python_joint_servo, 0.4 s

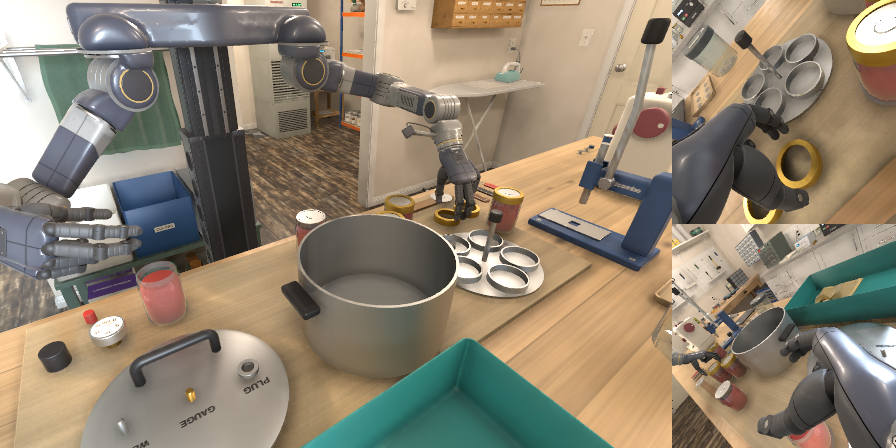R joints 71 51 -45 76 112 -95 9, 455 -297 204, -24 91 -34, 97 26 1, 80, tips 15 -1 124, 24 94 126, 6 94 125, -10 40 66, -21 39 59. L joints 87 75 -92 97 77 -53 -4, 475 382 49, 0 0 -100, -97 25 0, 73, tips 15 -3 125, 24 -91 126, 7 -92 126, -10 -40 66, -21 -39 60. Torso joints 591. Base. Camera 966 -279 450, -72 48 -50, 55 83 0
right.servo_j([1.235, 0.887, -0.786, 1.333, 1.949, -1.657, 0.164])
right.gripper.move(0.080)
right.move_thumb(0.015, -0.001, 0.124)
right.move_index(0.024, 0.094, 0.126)
right.move_middle(0.006, 0.094, 0.125)
right.move_ring(-0.010, 0.040, 0.066)
right.move_little(-0.021, 0.039, 0.059)
left.servo_j([1.513, 1.304, -1.608, 1.699, 1.345, -0.927, -0.078])
left.gripper.move(0.073)
left.move_thumb(0.015, -0.003, 0.125)
left.move_index(0.024, -0.091, 0.126)
left.move_middle(0.007, -0.092, 0.126)
left.move_ring(-0.010, -0.040, 0.066)
left.move_little(-0.021, -0.039, 0.060)
torso.move(0.591)
base.move(0.000, 0.000, 0.000)

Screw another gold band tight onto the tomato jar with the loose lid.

left.servo_j([1.517, 1.272, -1.653, 1.681, 1.316, -0.880, -0.090])
left.gripper.move(0.045)
left.move_thumb(0.015, -0.013, 0.125)
left.move_index(0.024, -0.080, 0.126)
left.move_middle(0.007, -0.080, 0.126)
left.move_little(-0.022, -0.039, 0.060)
